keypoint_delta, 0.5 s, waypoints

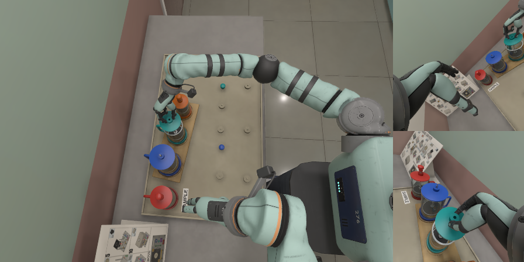R -150 760 303, 14 94 -31, -90 -1 -43, 9, tips 12 24 104, 13 54 105, 6 38 55. L -5 543 4, 0 100 0, 100 0 -7, 81, tips 13 10 103, 18 -89 104, 3 -90 105. Base. Camera 1854, -6 95 32, 100 7 0

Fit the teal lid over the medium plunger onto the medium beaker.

R501522500492499496508500504t500505498i500495499m500500500 L500500500 B500500500
